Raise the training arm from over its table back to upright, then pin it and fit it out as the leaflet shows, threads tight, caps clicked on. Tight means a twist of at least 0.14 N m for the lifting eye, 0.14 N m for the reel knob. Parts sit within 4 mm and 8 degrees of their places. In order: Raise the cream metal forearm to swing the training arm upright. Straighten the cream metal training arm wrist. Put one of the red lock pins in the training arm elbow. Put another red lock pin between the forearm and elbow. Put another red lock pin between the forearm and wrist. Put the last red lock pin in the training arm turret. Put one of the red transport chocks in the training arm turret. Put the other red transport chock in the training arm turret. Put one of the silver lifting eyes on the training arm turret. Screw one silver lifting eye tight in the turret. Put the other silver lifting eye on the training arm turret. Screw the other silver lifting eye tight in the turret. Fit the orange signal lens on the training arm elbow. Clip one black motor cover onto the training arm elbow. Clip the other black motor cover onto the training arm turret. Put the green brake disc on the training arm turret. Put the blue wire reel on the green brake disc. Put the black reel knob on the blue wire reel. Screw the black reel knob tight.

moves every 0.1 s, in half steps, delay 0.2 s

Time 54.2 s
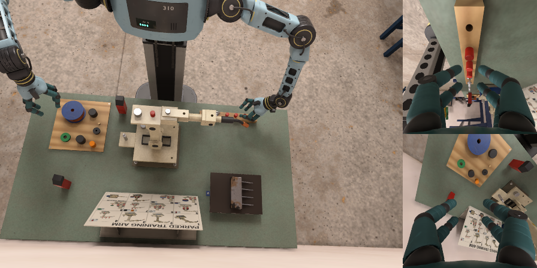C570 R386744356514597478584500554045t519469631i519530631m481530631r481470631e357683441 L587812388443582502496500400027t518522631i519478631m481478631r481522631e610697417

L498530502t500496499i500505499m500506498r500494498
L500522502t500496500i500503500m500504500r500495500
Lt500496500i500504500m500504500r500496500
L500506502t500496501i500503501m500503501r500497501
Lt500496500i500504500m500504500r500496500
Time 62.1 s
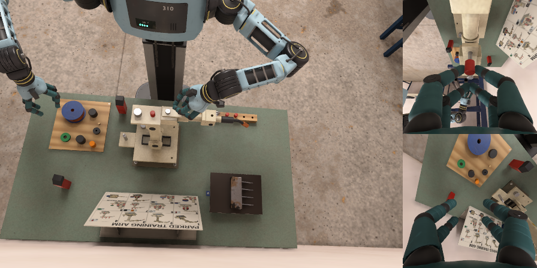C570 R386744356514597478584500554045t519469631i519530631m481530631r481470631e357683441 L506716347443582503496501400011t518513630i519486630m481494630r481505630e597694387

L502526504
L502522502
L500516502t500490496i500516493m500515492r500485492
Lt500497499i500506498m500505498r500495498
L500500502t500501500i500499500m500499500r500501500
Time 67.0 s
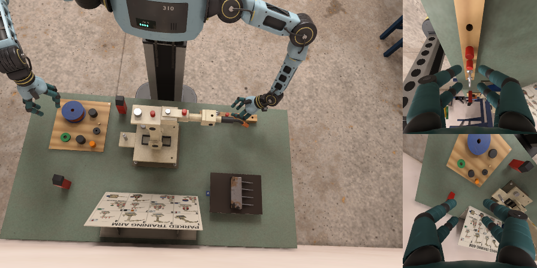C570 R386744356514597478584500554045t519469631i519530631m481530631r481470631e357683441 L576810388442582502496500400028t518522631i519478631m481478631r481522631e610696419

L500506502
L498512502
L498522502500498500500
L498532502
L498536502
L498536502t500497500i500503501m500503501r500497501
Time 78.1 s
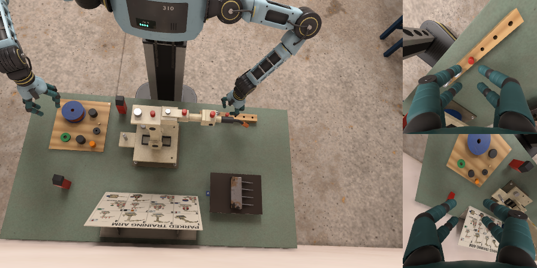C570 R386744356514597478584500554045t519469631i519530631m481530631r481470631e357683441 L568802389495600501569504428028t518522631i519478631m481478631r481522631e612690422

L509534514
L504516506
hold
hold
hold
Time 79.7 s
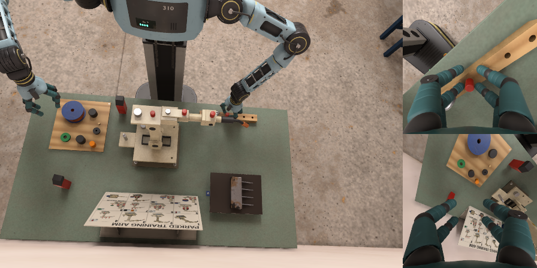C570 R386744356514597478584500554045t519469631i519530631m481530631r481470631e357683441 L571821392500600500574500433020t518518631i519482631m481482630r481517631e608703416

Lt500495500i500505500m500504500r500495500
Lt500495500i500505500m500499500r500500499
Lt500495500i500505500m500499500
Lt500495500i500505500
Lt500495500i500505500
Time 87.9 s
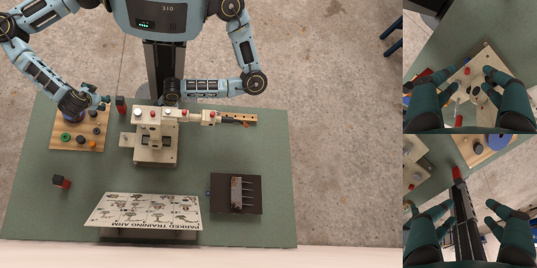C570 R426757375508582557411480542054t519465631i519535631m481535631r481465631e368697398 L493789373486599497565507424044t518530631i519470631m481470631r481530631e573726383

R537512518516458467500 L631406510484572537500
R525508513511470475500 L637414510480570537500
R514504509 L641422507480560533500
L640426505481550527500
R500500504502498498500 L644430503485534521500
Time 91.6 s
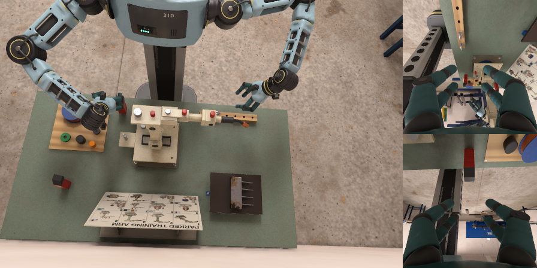C570 R435771378505572570400500506054t519465631i519535631m481535631r481465631e377714390 L569758377449586502496500400045t518531631i519469631m481470631r481530631e609682446

R498558502e502560500 L498558502e500560498
R498556502e502558498 L498556502e500558498
R500558502e502558500 L498558502e500560498
R500554502e500554500 L498552502e500556500
R500552502e502554500 L498552502e500554500
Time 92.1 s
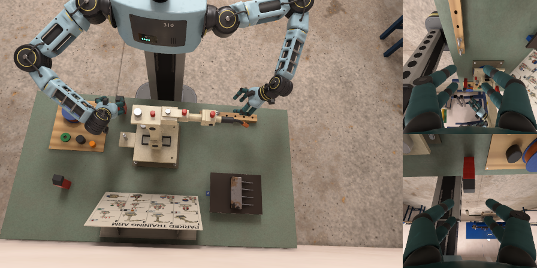C570 R435782378505572570400500506054t519465631i519535631m481535631r481465631e377725390 L569770377449586502496500400045t518531631i519469631m481470631r481530631e609693446

R498552502e500552500 L500550502e500552498
R498552502e500552500 L500552502e500552498
R498552502e500552500 L500550502e500554500
R498544502e500550500 L498544502e500552502
R498532502e498544500 L498532502e498546504
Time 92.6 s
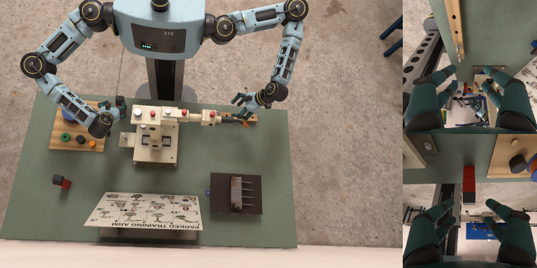C570 R435793379505572570400500506054t519465631i519535631m481535631r481465631e377736390 L570780377449586502496500400045t518531631i519469631m481470631r481530631e609704446

R500518502 L498518502e498528502
Le500518502
hold
R498502502
hold
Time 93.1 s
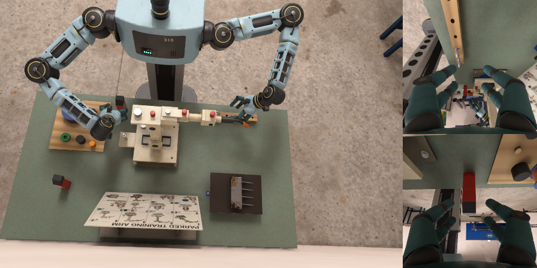C570 R435799379505572570400501506054t519465631i519535631m481535631r481465631e376744390 L569787377450586502496500400045t518531631i519469631m481470631r481530631e609712446

hold
hold
R500504506
R501510514
R503520526
R504530538
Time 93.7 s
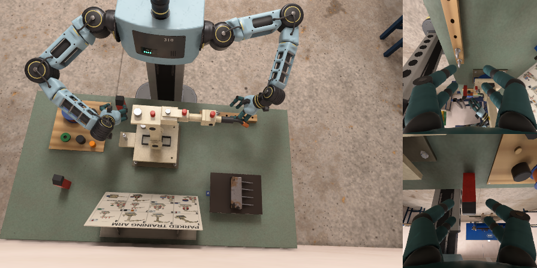C570 R435800379505572570400500506054t519465631i519535631m481535631r481465631e376744390 L569787377449586502496500400045t518531631i519469631m481470631r481530631e609713446

R504538546
R502542550
R502542548
R502540544498500500500t500505500i500495500m500495500r500505500
R502532534
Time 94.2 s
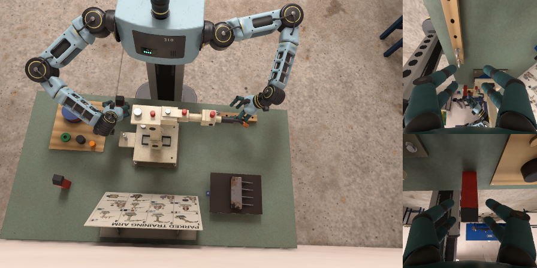C570 R436807386504572570400500506054t519465631i519535631m481535631r481465631e375746393 L569787377449586502496500400045t518531631i519469631m481470631r481530631e609713446

R501524524t500505500i500495500m500495500r500505500
R501514514t500505500i500495500m500495500r500505500
Rt500506500i500495500m500495500r500505500
R498502504t500506500i500495500m500495500r500505500
Rt500506500i500495500m500495500r500505500
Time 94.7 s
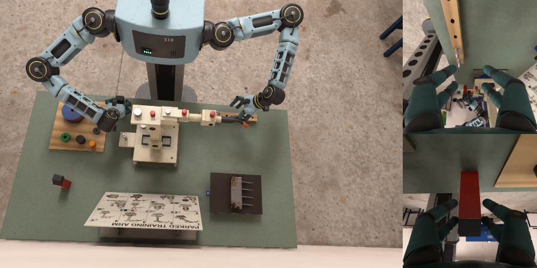C570 R436812392504572569400500506041t519472631i519529631m481529631r481471631e374748395 L569787377449586502496500400045t518531631i519469631m481470631r481530631e609713446

Rt500501500i500495500m500495500r500505500
Ri500499500m500495500r500506500
Rt500505498i500494498m500494498r500506498
Rt500515495i500482494m500483494r500518493
Rt500522492i500471488m500471488r500529487
Rt500523491i500468486m500468486r500531486
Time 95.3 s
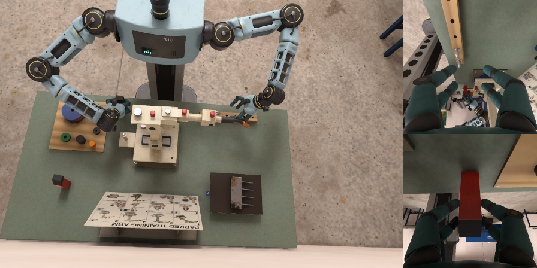C570 R436812392504572569400500506032t519477631i519525631m481525631r481476631e374748395 L569787377449586502496500400045t518531631i519469631m481470631r481530631e609713446

R500492502
R500484500500502500500i500467485m500468485
R500464498498506502500
R500444496496514502500
R503422488492528504500
R507410480488542507500
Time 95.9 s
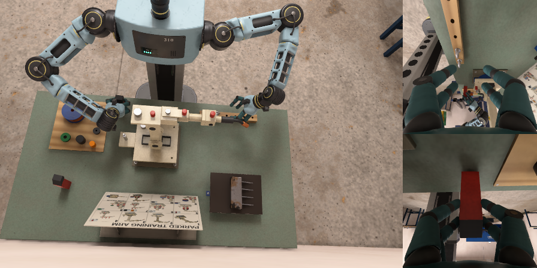C570 R436810392505572569400500507030t519479630i519525631m481524631r481478631e374747395 L569787377449586502496500400045t518531631i519469631m481470631r481530631e609713446

R514406463486556507500
R522410449484568507500
R531416432486578505500
R538426420488586505500
R544438410492586500500
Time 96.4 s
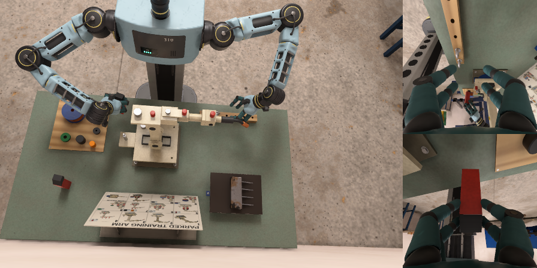C570 R439792385523579556409498541030t519479630i519525631m481524631r481478631e367738401 L569787377449586502496500400045t518531631i519469631m481470631r481530631e609713446

R548450406494586496500
R553462403498586492500e500486494
R559474403499588488500
R564488407501586486500t500520492
R566502417503580484500
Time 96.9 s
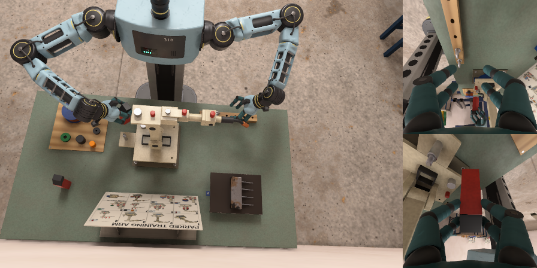C570 R448782368547582533442500582030t519479630i519525631m481524631r481478631e366735402 L569787377450586502496500400045t518531631i519469631m481470631r481530631e609713446

R565518433505570482500
R562528449505558482500
R555534467503542486500
R543534482502528490500
R530528493
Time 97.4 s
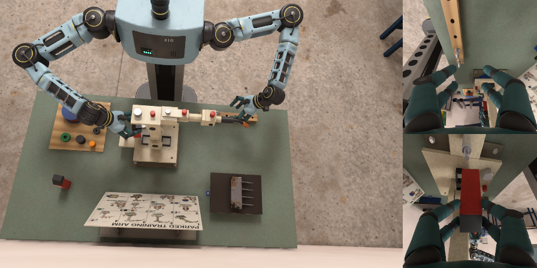C570 R462782351566575505491501600030t519479630i519525631m481524631r481478631e368737399 L569787377450586502496500400045t518531631i519469631m481470631r481530631e609713447

R518520499
hold
hold
hold
hold
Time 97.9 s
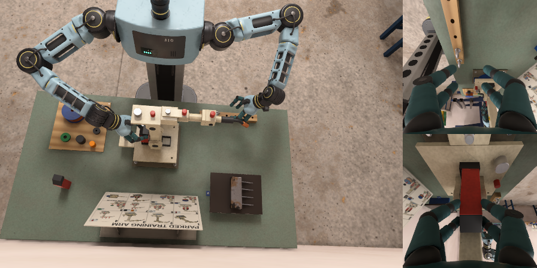C570 R468787348569572498503500600029t519479630i519525631m481524631r481478631e370740397 L569787377450586502496500400045t518531631i519469631m481470631r481530631e609713447

R502504502
R502502502500498500500
R504502500500496500500
R504502500
R504506500500496498500
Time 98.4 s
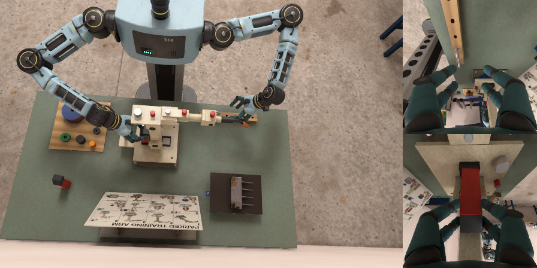C570 R468787348569572498503500600029t519479630i519525631m481524631r481478631e370740396 L569787377450586502496500400045t518531631i519469631m481470631r481530631e609713446

R502508500
R502512500
R500512502
hold
R500512500
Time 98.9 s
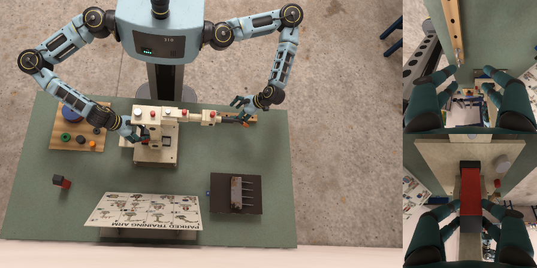C570 R469787348569572499502500600029t519479630i519525631m481524631r481478631e371740396 L569787377449586502496500400045t518531631i519469631m481470631r481530631e609713446

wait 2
R498510500
R498506500
R500500502
R500496502500498498500
R500498502500498496500
R500500502500498494500
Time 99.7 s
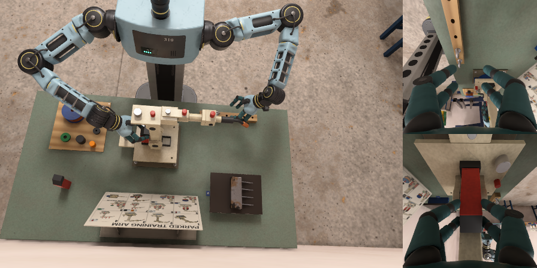C570 R469787348569572499502500600029t519479630i519525631m481524631r481478631e371740395 L570787377449586502496500400045t518531631i519469631m481470631r481530631e609713446

R500502502500500494500
R498508502500500494500
R498510502
Rt500519493
R500506502
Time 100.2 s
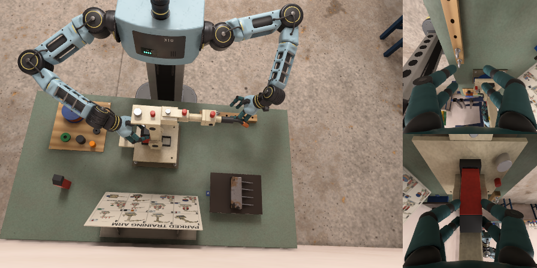C570 R469787348571570499501500600029t519479630i519525631m481524631r481478631e371741396 L569787377449586502496500400045t518531631i519469631m481470631r481530631e609713447

hold
hold
hold
R500502502
R500506502
R500512502
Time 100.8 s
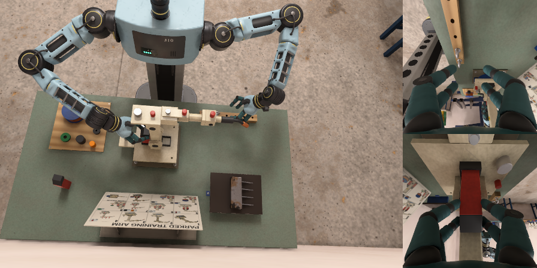C570 R469789348572570499501500600029t519479630i519524631m481524631r481478631e371742396 L569787377450586502496500400045t518531631i519469631m481470631r481530631e609713447

R500518502
R500518502
R500516502t500514496i500474490m500475490r500523491
R500508502t500505499i500491498m500491498r500508498
Rt500499500i500501500m500501500r500499500
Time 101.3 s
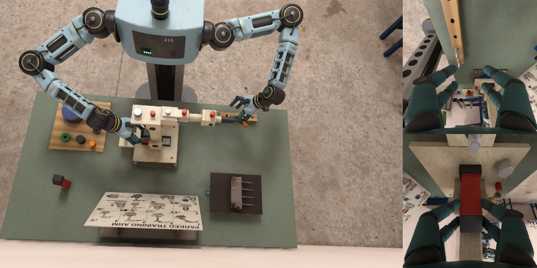C570 R469791348572570499501500600029t519479630i519525631m481524631r481478631e371743396 L569787377450586502496500400045t518531631i519469631m481470631r481530631e609713447

R500502502t500497500i500503500m500503500r500497500
R498502500500500500500t500495500i500505500m500505500r500495500
R492494500t500490500i500509500m500508500r500490500
R484484503i500507500r500492500
R470470503500502502500i500503500m500504500
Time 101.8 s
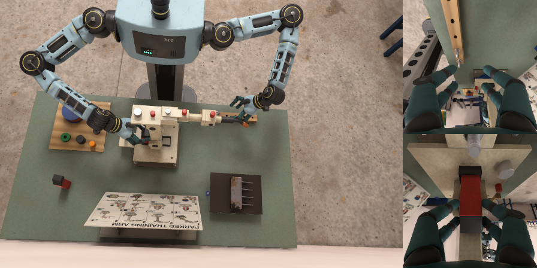C570 R469792348572570499501500600037t519475630i519528631m481528631r481475631e371743396 L570787377449586502496500400045t518531631i519469631m481470631r481530631e609713446

R454458502502504502500m500501500
R432442499508514508500t500500501
R410430496515526513500t500499501i500501500m500501500r500499500
R389424491525544521500
R377424484529558527500
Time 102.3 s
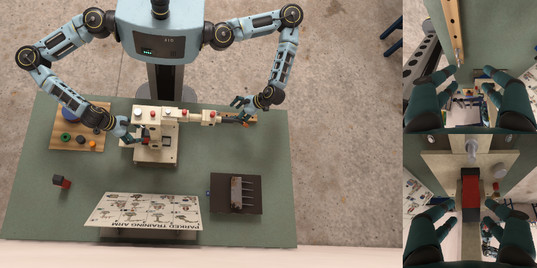C570 R463786348571571498504499600051t519467631i519534631m481533631r481467631e367740400 L570787377449586502496500400045t518531631i519469631m481470631r481530631e609713447

R369432476531568531500
R364442468531572531500
R358454459529578531500
R354464451525584529500
R355472443521586527500
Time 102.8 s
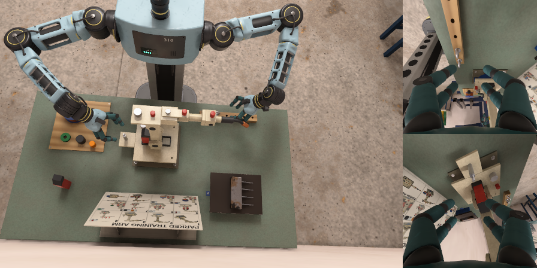C570 R438773344555583488542485590052t519466631i519534631m481534631r481467631e361730410 L569787377449586502496500400045t518531631i519469631m481470631r481530631e609713446

R359480439517586525500e498480498
R363486432513586523500
R366490424509586524500
R374496416503586522500
R386498409499586520500
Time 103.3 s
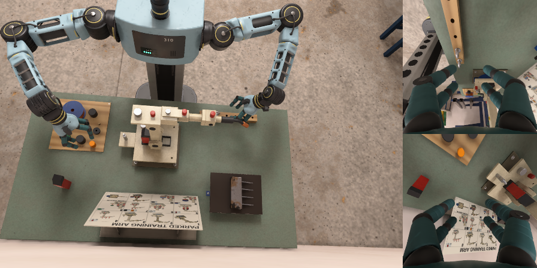C570 R410767332529593477586485549052t519466631i519534631m481534631r481467631e360726413 L569787377450586502496500400045t518531631i519469631m481470631r481530631e609713446

R404502410495578518500
R426502417493568516500
R449502434493552512500
R468500451492536510500
R483500471494522506500
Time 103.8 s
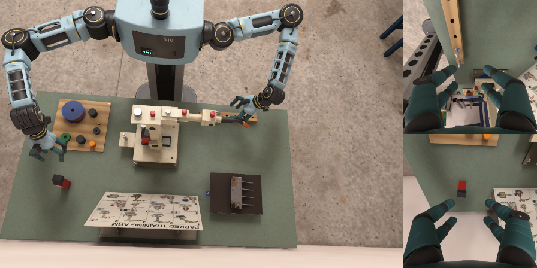C570 R387767314503595470600496497052t519466631i519534631m481534631r481467631e364725404 L569787377450586502496500400045t518531631i519469631m481470631r481530631e609713446

hold
hold
hold
hold
hold
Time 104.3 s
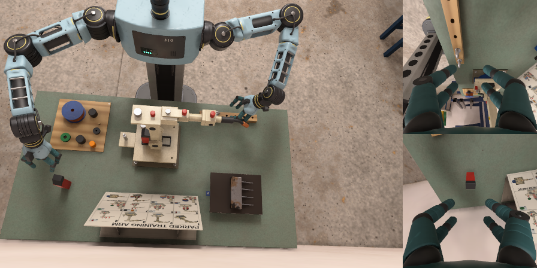C570 R383768308494594467598500480052t519466631i519534631m481534631r481467631e366725399 L569787377450586502496500400045t518531631i519469631m481470631r481530631e609713447

hold
R500502502 L500504502
R500512502e500512498 L500514502e500512496
R500530502e502528498 L500530502e500528498
R500548502e500546498 L500548502e500546498
R500564502e500558500 L500564502e502558496
R500566502e500560500 L500566502e502558494
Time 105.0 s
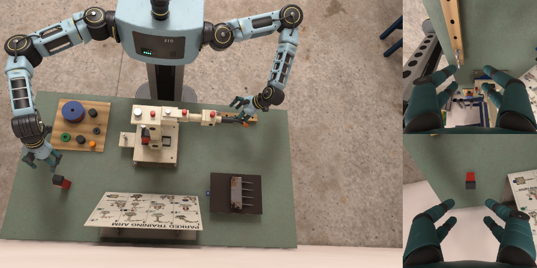C570 R383769308493594467598500480052t519466631i519534631m481534631r481467631e366727399 L569789377450586502496500400045t518531631i519469631m481470631r481530631e609714446

R500562502e500558500 L500562502e502556496
R500554502e500554498 L498554502e500552496
R500554502e500556498 L498554502e500556498
R500554502e502558498 L498556502e500558498
R500556502e502560498 L500556502e500560500
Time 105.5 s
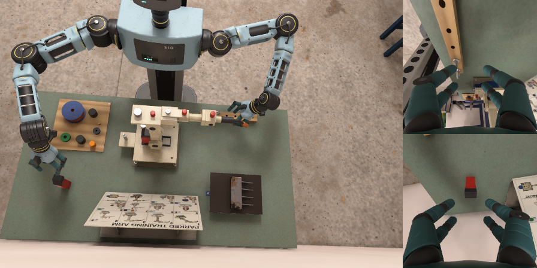C570 R383782308493594467598500480052t519466631i519534631m481534631r481467631e366738399 L569801377449586502496500400045t518531631i519469631m481470631r481530631e609725446

R500548502e502556498 L500548502e500558502
R500534502e502544498 L500534502e498548502
Le498528502
hold
hold
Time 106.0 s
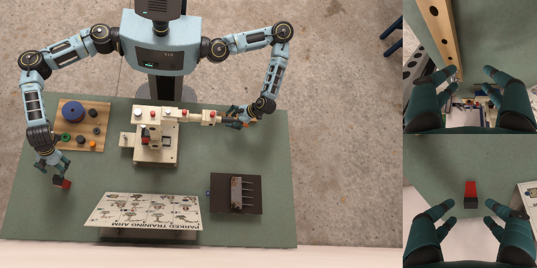C570 R383792308493594467598500480052t519466631i519534631m481534631r481467631e366749399 L569812377450586502496500400045t518531631i519469631m481470631r481530631e609736446

hold
hold
R500506500
R500512500
R500524498
R500534494
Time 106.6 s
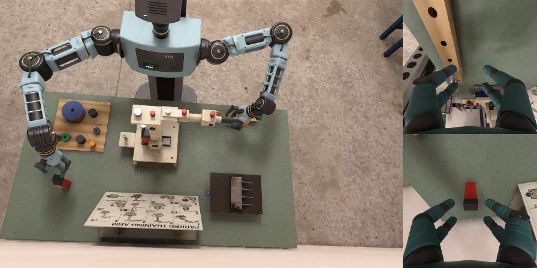C570 R383793308493594467598500480052t519466631i519534631m481534631r481467631e366751399 L569812377450586502496500400045t518531631i519469631m481470631r481530631e608738446

R500544490
R499550488500502500500
R499550488
R499544488t500505500i500495500m500495500r500505500
R498532490
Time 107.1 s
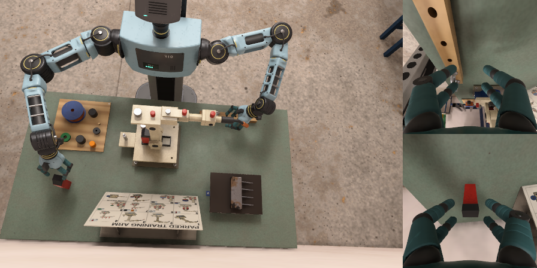C570 R383800306493594467598500480052t519466631i519534631m481534631r481467631e367753398 L569812377450586502496500400045t518531631i519469631m481470631r481530631e608738446

R498522494t500505500i500495500m500495500r500505500
Rt500506500i500495500m500495500r500505500
R500506500t500506500i500495500m500495500r500505500
Rt500506500i500495500m500495500r500505500
Rt500506500i500495500m500495500r500505500
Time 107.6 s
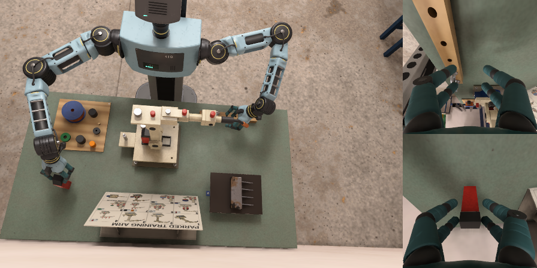C570 R383807304493594467598500480041t519472632i519529631m481529631r481472631e368755396 L569813377450586502496500400045t518531631i519469631m481470631r481530631e608738446

Rt500506500i500495500m500495500r500505500
Rt500506500i500495500m500500499r500499500
Rt500506500i500495500m500500499r500499500
Rt500506500i500495500
Rt500506500i500495500
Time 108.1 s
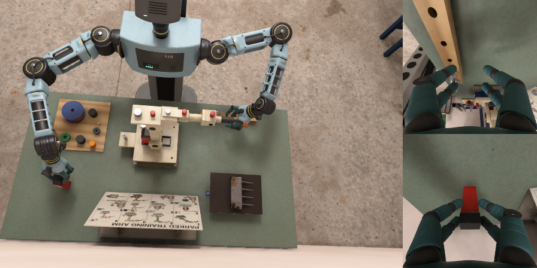C570 R383807304493594467598500480024t519482632i519522631m481525631r481475631e368755396 L569813377450586502496500400045t518531631i519469631m481470631r481530631e608738446

Rt500506499i500495500m500500501
Rt500506499i500495500
Rt500506500i500495500
Ri500495500
Rt500503500i500495500m500500499
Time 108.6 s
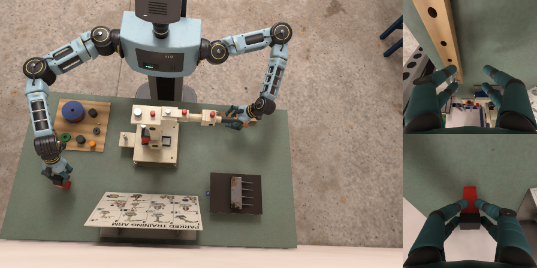C570 R383807304493594467598500480006t519492631i519514631m481526632r481474631e368755396 L569813377450586502496500400045t518531631i519469631m481470631r481530631e608738446

Ri500495500
Ri500495500
Ri500495500
Rt500504498i500495497m500494499r500506498
Ri500495497
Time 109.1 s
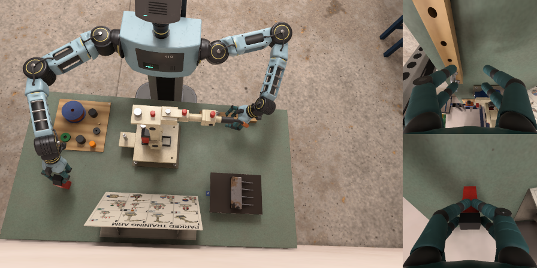C570 R383807304493594467598500480000t519495631i519509631m481526631r481474631e368755396 L569813377450586502496500400045t518531631i519469631m481470631r481530631e608738446

Rt500501500i500498499m500501500r500501500
Rt500503499i500493498m500496499r500505499
hold
hold
hold
hold
Ri500495497
Rt500503498
hold
Ri500495498
Rt500502499
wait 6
Ri500496498
hold
Rt500502499
hold
hold
hold
hold
Rt500502499
hold
hold
hold
hold
hold
R500496502
R500490502
R498480502
R496458506
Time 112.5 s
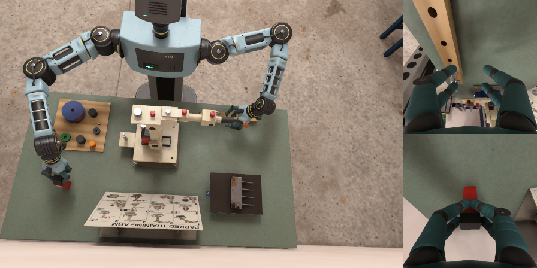C570 R383807304493594467598500480000t519495631i519507631m481525631r481476631e368755396 L569813377450586502496500400045t518531631i519469631m481470631r481530631e608738446

R495436514
R497414530i500497498
R506402548t500501499
R525402571
R548410590500498500500
